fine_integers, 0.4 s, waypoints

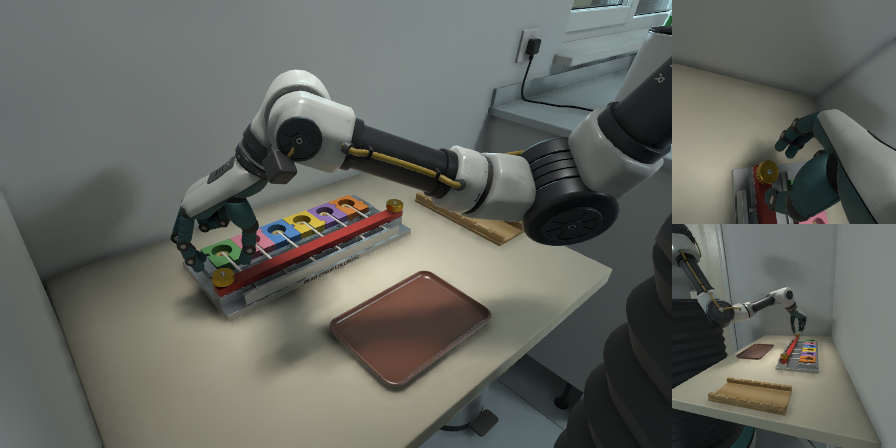R 503 -343 83, 0 -1 -100, 100 6 0, 43, tips 13 17 124, 24 75 125, 7 75 125, -10 41 60, -22 40 54. Base. Camera 373 119 425, -4 -85 -53, -100 3 2
50253,-34349,8306,21492,22792,-53,4270,1258,1735,12427,2429,7505,12540,665,7504,12506,-996,4129,5976,-2196,4011,5392,0,0,0

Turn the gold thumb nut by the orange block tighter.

48904,-35740,9246,12153,28956,-26,4228,1493,1865,12408,2423,7562,12538,706,7495,12493,-996,4044,6548,-2083,3890,5889,-5,5,-1
